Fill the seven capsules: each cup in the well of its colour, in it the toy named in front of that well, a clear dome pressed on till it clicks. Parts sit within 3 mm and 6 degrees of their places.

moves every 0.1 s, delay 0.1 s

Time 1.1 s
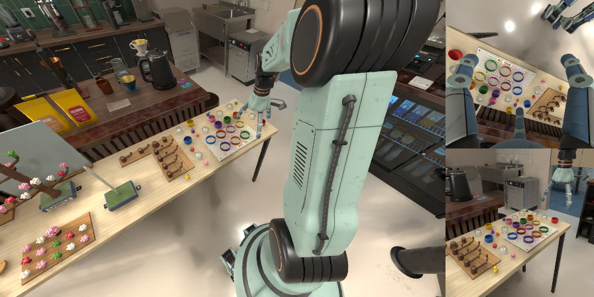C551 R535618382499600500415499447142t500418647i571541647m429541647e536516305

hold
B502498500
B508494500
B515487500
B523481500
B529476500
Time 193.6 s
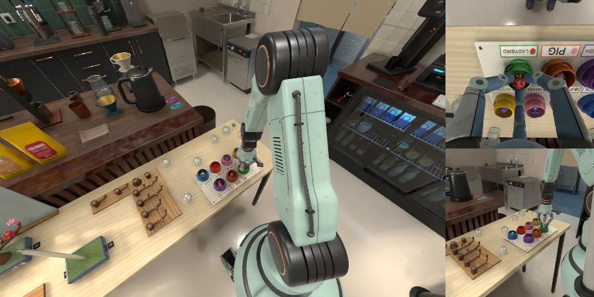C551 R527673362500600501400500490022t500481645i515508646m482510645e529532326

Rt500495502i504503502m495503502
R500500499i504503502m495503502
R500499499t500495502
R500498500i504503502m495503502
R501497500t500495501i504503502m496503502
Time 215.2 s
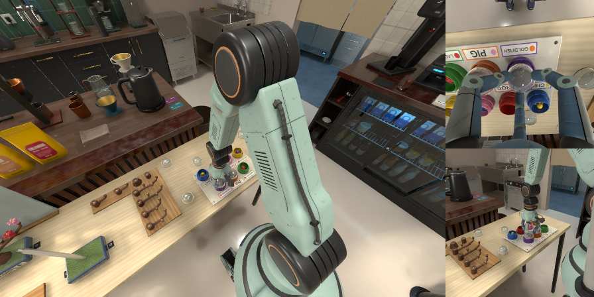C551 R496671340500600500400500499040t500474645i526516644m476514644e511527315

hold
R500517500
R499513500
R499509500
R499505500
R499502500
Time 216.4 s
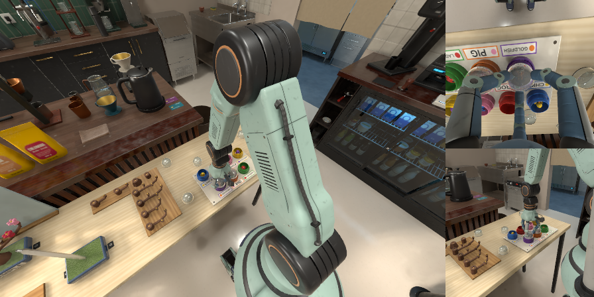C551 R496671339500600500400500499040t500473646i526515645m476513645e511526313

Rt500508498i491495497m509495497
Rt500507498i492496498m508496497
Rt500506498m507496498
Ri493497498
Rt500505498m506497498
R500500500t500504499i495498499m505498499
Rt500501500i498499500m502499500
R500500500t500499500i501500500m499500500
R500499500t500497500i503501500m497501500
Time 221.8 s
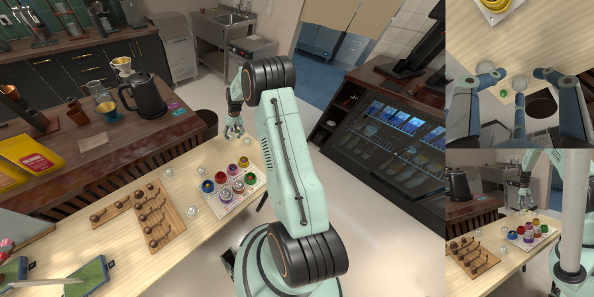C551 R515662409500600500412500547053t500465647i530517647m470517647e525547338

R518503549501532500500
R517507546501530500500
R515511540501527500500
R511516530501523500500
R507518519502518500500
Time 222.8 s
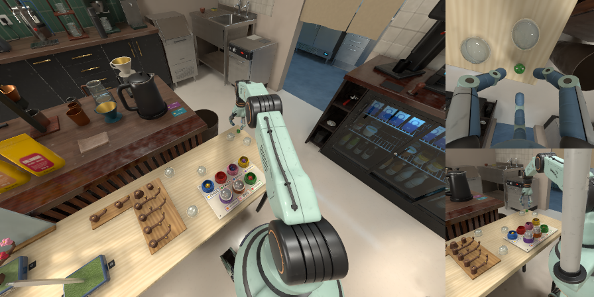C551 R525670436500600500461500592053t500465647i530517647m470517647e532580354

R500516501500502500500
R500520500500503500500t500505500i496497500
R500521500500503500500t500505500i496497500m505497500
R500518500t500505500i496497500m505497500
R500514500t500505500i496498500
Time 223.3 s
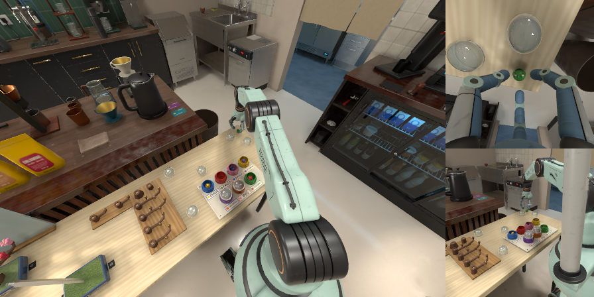C551 R525679436500600500465500594040t500472647i525514647m476514647e532586355

R500508500t500505500i495498500m505497500
R500506500t500505500i495498500m505497500
Rt500505500i496498500m505497500
Rt500505500i496497500m505497500
Rt500505500i496497500m505497500
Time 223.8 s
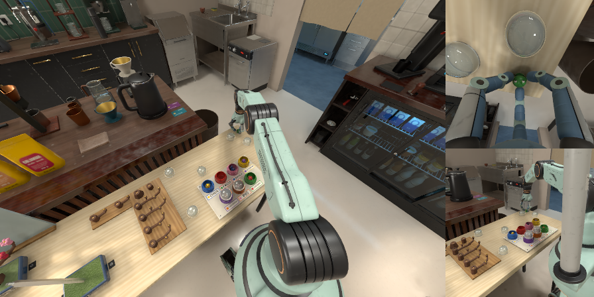C551 R525682436500600500465500594025t500480647i519511647m483510647e532589355

Rt500505500i496497500m505497500
Rt500502499i498499499m502499499
Rt500503498i497498498m504498497
hold
hold
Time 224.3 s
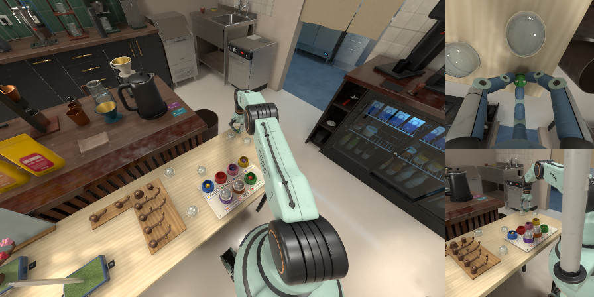C551 R525682436500600500465500594021t500482647i517510647m485509647e532589355

Rt500502499m503498499
hold
hold
R500494500
R500487499500499500500
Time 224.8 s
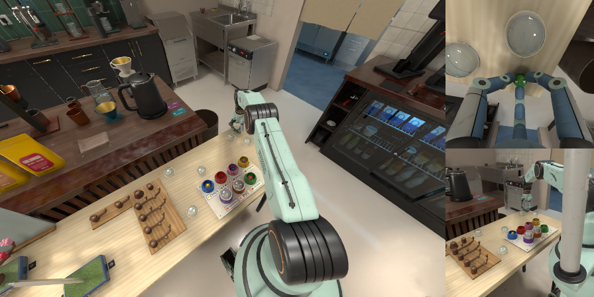C551 R525682436500600500465500594021t500482647i517510647m484509647e532589355

R499478497500495500500
R498473493500490500500
R494469484500486500500
R491470474499484500500
R489476466499483500500
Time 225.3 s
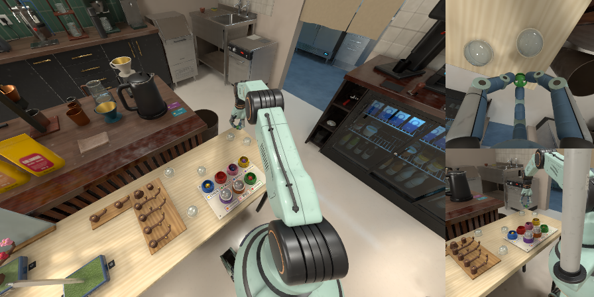C551 R523669431500600501450499587021t500482647i517510647m484509647e531575352

R487484460499483500500
R485490456499483500500
R485495456499483500500
R486498456499483500500
R486499455499483500500
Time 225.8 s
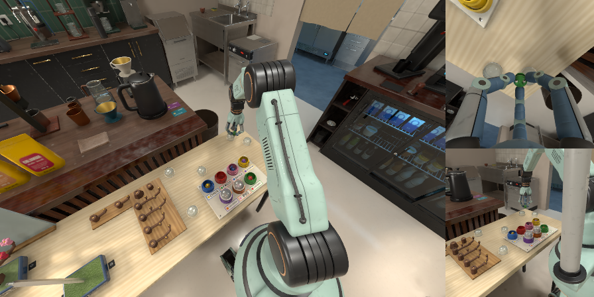C551 R516662409500600501425500566021t500482647i517510647m485509647e527550341

R485500455499483500500
R485500456499482500500
R485500456499482500500
R486500456500483500500
R486500456500483500500
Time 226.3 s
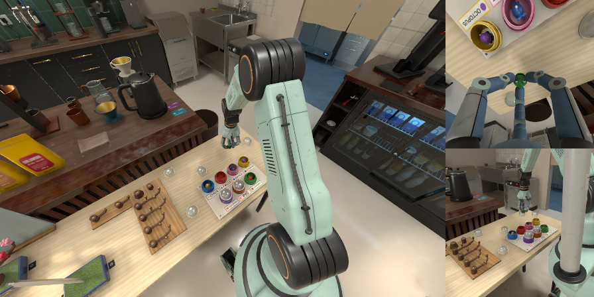C551 R508662385500600501408500538021t500482647i517510647m485509647e522536329

R485500456499483500500
R485500456499483500500i497499499m503497498
R486501457499483500500
R486502458499484500500
R487504461499485500500
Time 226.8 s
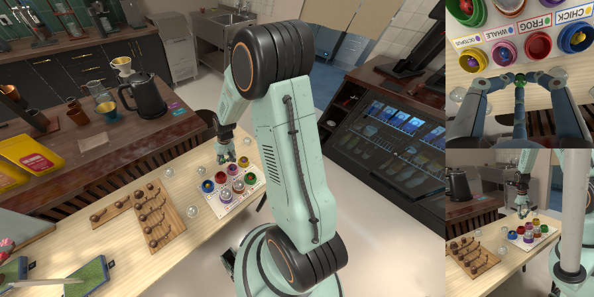C551 R500662361500600501400500507021t500482647i517510647m484509647e518527318

R490507468499487500500
R493509477499490500500
R496506489500495500500
R499502496500498500500
R500500500
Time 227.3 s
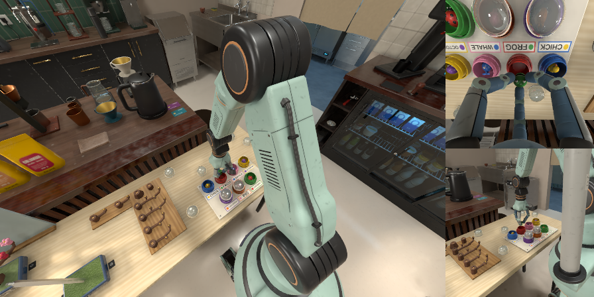C551 R496666349500600500401500489021t500482647i517510647m484508647e514525313

hold
hold
hold
R501510501500499500500
R502519501
R502517501500499500500
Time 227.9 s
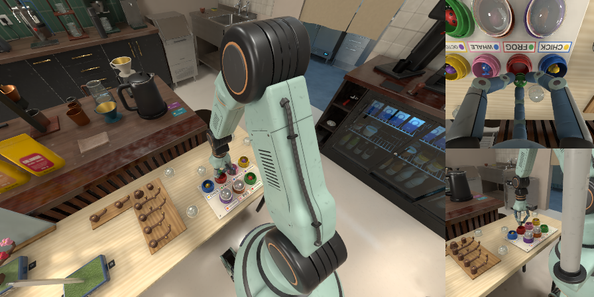C551 R496667349500600500401500488021t500482647i517510647m484508647e513527315

R501511500
R500507499
R500506499
R500504500
Rm503499499
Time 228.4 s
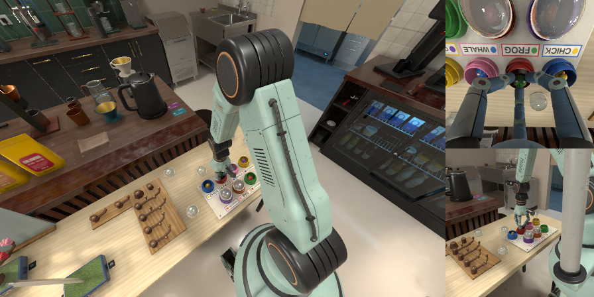C551 R496673349500600500401500488020t500482647i517510646m485508646e512530319

hold
hold
Rt500501500i499499500m501499500
Rt500499500i499500500m500499500
Rt500498500i502501500m498501500
Rt500496500i503502500m497502500
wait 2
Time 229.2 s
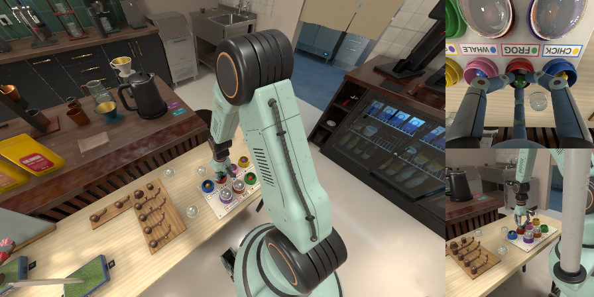C551 R496673349500600501401500488021t500481646i517510646m484508646e512531319

Rt500497501i503502501m497502501
Rt500496501i504502501
Rm496503501
Ri505503502
Rt500495502m496503502
R501500500m496503502
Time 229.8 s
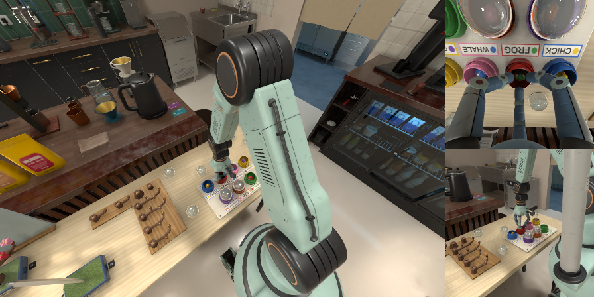C551 R496673349500600501401500488024t500480646i518510645m483509645e511531319

R500499500t500494502i505504502m495503502
R500498500
R501494500i504503502m496503502
R501489500m499501501
R500484500t500501500i498499500m501499500
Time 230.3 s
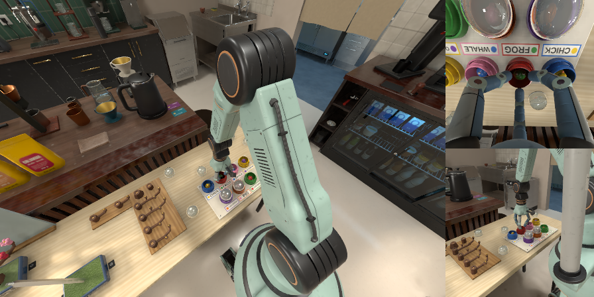C551 R497672349500600500401500488034t500475647i522513647m479512647e512530318

R500482500t500503499i497498499m502499499
R500487500i497498499
R500494500
hold
hold
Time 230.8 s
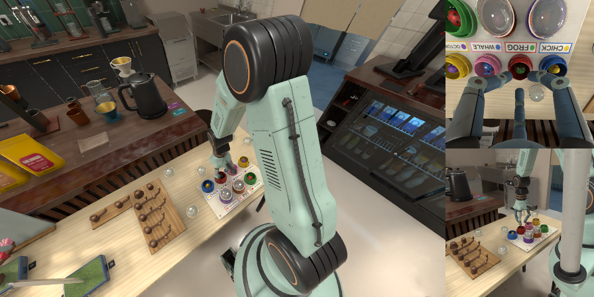C551 R497665349500600500401500488030t500477647i520512647m480511646e514525313

R499501501500493500500t500505500i496497500m504498500
R499502501500486500500
R499503500500484500500t500505500i496497500m504498500
R499504500500484500500t500505500i495497500m504498500
R500504500500483500500t500505500i495498500m504498500
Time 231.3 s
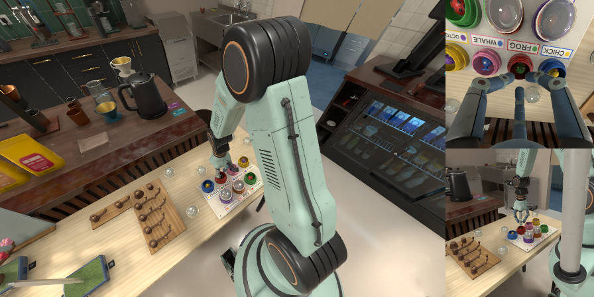C551 R496666349500600500405500469020t500483647i516509647m484509647e514526314

R500504500500483500500t500505500i495498500m504498500
R500504500500484500500t500505500i495497500m504497500
R499505500500484500500t500505500i495497500m504497500
R499505500500483500500t500505500i495497500m504497500
R500504500500484500500t500505500i495497500m505498500
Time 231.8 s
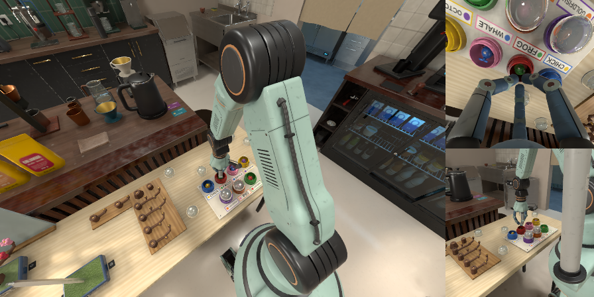C551 R496668349500600500417500444007t500490647i510506647m489506647e513527315

R500504500500484500500t500505500i495497500m505498500
R500505500500484500500m505497500
R500505500500484500500t500504498i495496497m504497498
R500506500500485500500t500506498i493495496m506496497
R500509500500490500500t500505498m505497497
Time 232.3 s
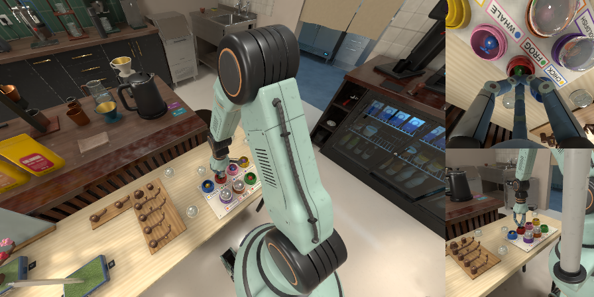C551 R496671349500600500439500421000t500493648i507504649m493504648e512529317

R500511500t500506497m506497497
R500509500t500505497i494496496m505497497
R500506500i494496497
Rt500508496i490493495m509495495
hold
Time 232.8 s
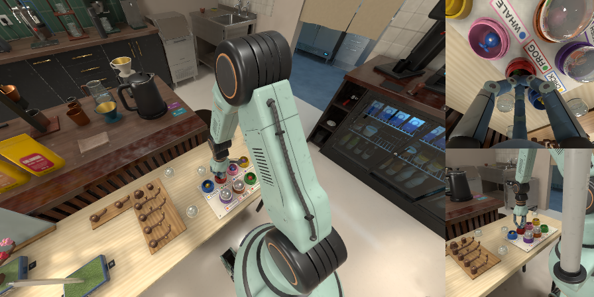C551 R496674349500600500446500416000t500493648i506504647m493504648e511531320

R500505500500497500500
R501506499500493500500m509495495
R501506499500491500500
R501506499500491499500t500509496
R502506499
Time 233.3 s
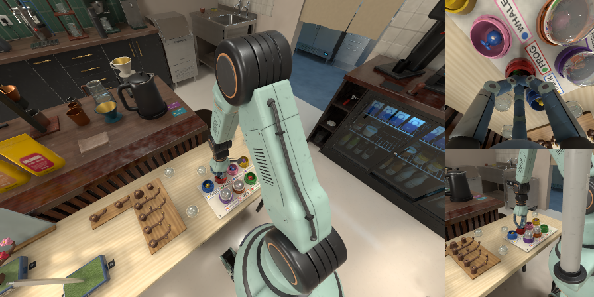C551 R496674349499600500454500411000t500493648i505504648m492503647e511531320

R502505499
R501502499
R501497499
R501488499500500500500i490494494
R500481500t500506497i493495495m507496496
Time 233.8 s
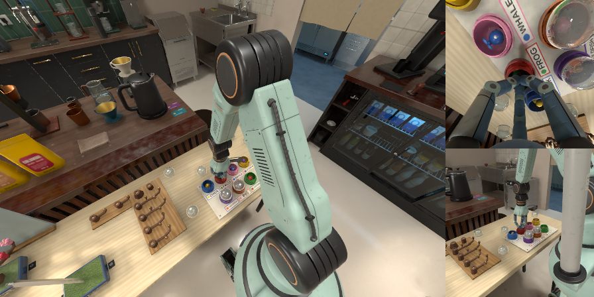C551 R496673349500600500458500409000t500494648i505504648m493504647e512531319

R500483500t500507497i492494495m508495496
R500488500t500508496i491493494m509495495
R500491501t500509495i489493493m510494494
R500494501
R500497500t500510495i488492492m511493493
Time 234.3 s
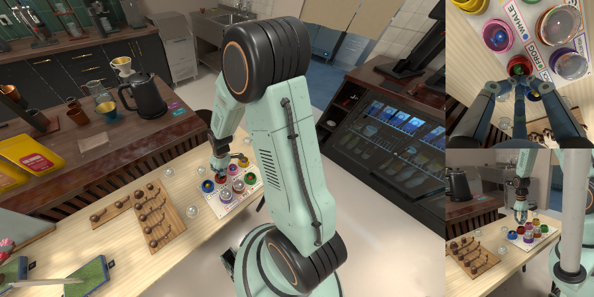C551 R496666349500600500458500409000t500494648i506504648m493504647e514525313

Rt500506497i493495495m507496496
Rt500504498i495496497m505497498
Rm505497497
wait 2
R499503501i494496496
R499509501t500504497
R499513501
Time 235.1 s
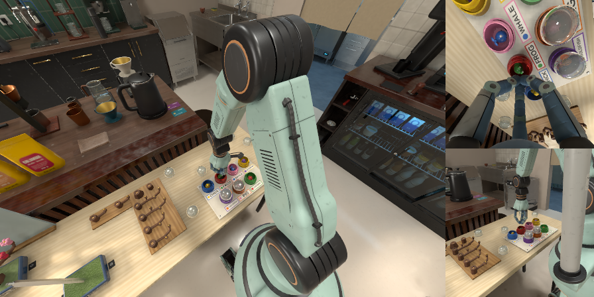C551 R496665349500600500458500409000t500494648i506505648m493504647e514525313

R500516500m506497497
R500516500
R500515500
R500511500i494497497
R500507500
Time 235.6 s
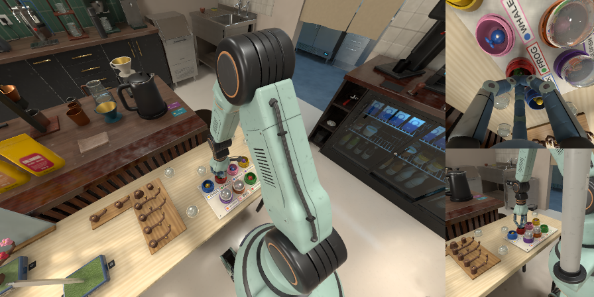C551 R496673349500600500458500409000t500493647i506504648m493504647e511531319

R500505500i494497497
R500505500t500507496i491495495m509496495
R501505499t500508496
R502505498m509495495
R503505497
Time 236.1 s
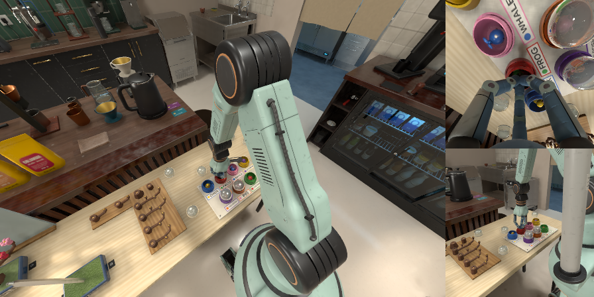C551 R496674349500600501458500409000t500493647i506504647m493504647e511531319

hold
R501503499t500509496i490494495
R500499500
R500491500t500509497
R500483500t500509496m510495495
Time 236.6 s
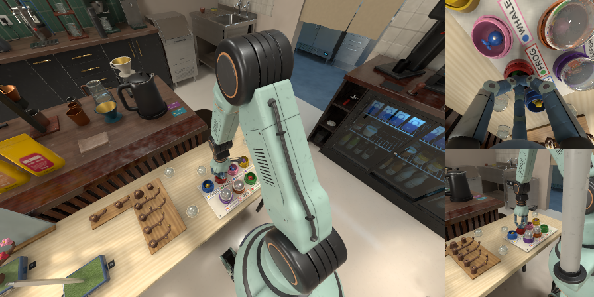C551 R497674348500600500458500409000t500494647i505504647m493504647e512531319

R500481500t500510495i489493493m511494494
R500485501i488492492m512493493
R499490501t500510495i487491492
R499493501t500511494i486491491m514492492
R499496501t500512493i485490490m514492491
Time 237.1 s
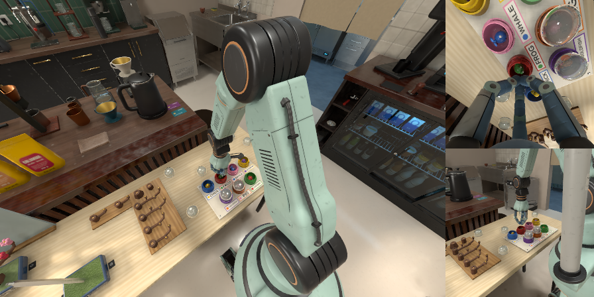C551 R496666349500600500458500409000t500494647i505504648m493504647e514526314

Rt500509495i489492493m511494493
Rt500504498i495496497m505497497
R500500500
hold
R499497498t500500499i498499498m502500498
R496492495t500484500i512507500m488507500
R490491489t500474500i526515500m475515500
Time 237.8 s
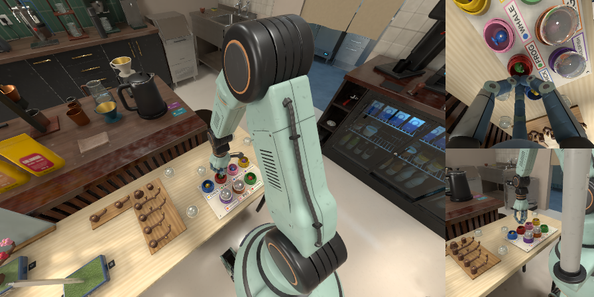C551 R496665348500600500458500409000t500493648i506505648m493504647e515525313

R483494481t500468499i529516499m473516500
R477497473i521512499
R472498467
R470499463i504502500
R469500461t500500501i501500500m499500500
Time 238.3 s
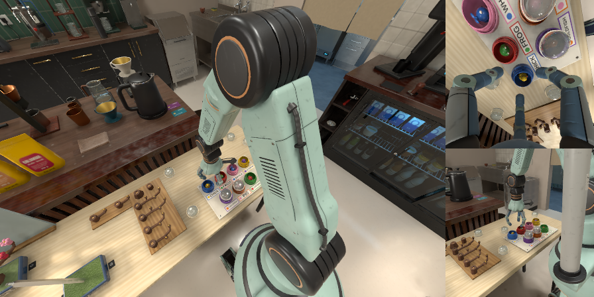C551 R486661337500600501458501409064t500459646i534521647m466520647e511522305

R469501461t500501500
R470503460
R472505462
R476508466
R481512473499500501500
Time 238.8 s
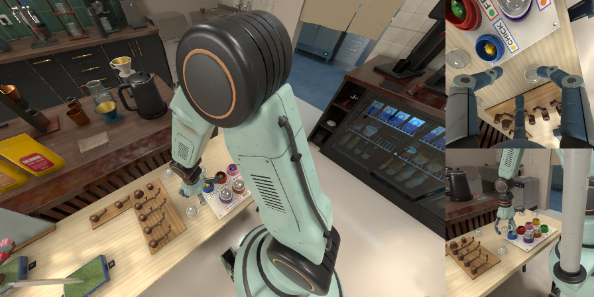C551 R470662316501600501458501409066t500459646i535521647m465520647e502521296

R487516481
R493513490
R497507496
hold
R501500500
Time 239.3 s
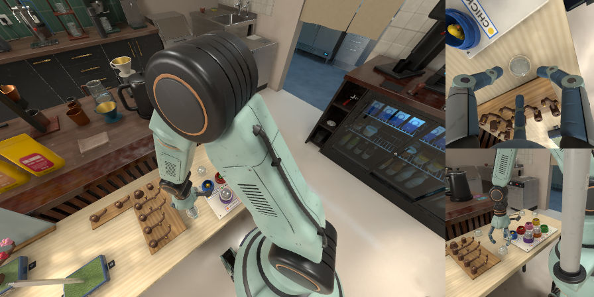C551 R463668307500600500458500409065t500460646i535521647m465520647e494525295

hold
hold
R500507500t500505500i496497500m505497500
R500515500
R500520500i496497500m505497500
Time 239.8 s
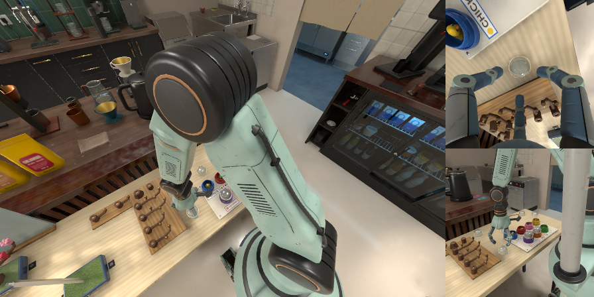C551 R464670307500600500458500409064t500460646i535520647m465520647e493526296

R500521500t500505500i495497500m505497500
R500518500i495497500m505497500
R500513500t500504500i495497500m505497500
R500509500t500504500i495497500m505497500
R500505500t500504500i495497500m505497500
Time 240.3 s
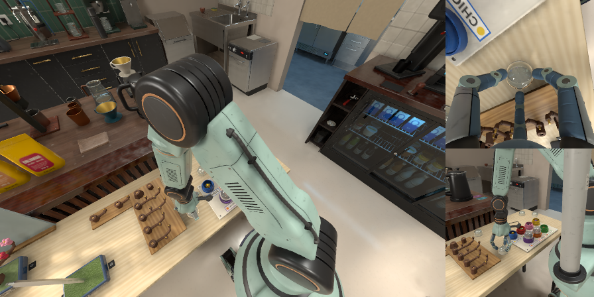C551 R464679307500600500458500409047t500468646i528516647m473515647e486533299

R500502500t500499500i499500500m502499500
Rt500505498i492496497m508496497
Rt500511496i485491493m515492493
Rt500516494i480488490m520489490
Ri481489491
hold
Ri481489492m518490492
R501493500
